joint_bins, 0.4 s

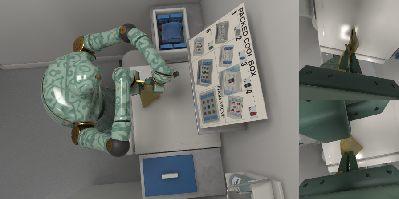R joints 155 18 -92 108 -98 106 -126, 443 -17 222, 35 1 -94, 4 -100 0, 4. L joints 141 2 -94 63 -101 136 17, 508 -15 219, -17 0 -98, 3 -100 -1, 8. Torso joints 156. Base. Camera 470 -306 1277, 1 21 -98, 100 -5 0

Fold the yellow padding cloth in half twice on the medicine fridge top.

123 107 129 119 124 123 143 4 121 152 132 157 129 120 140 10 128 128 128 128
